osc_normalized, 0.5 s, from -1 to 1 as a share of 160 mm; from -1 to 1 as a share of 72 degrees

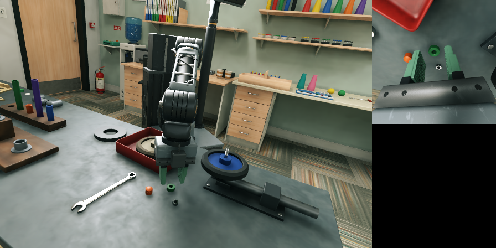R 510 -232 39, 0 -1 -100, 19 98 -1, 38. Base. Camera 905 -419 366, -82 43 -38, 42 90 11

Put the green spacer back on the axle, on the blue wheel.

[0.021, -0.005, -0.148, 0.000, 0.000, 0.000, 0.20, 0.000, 0.000, 0.000]
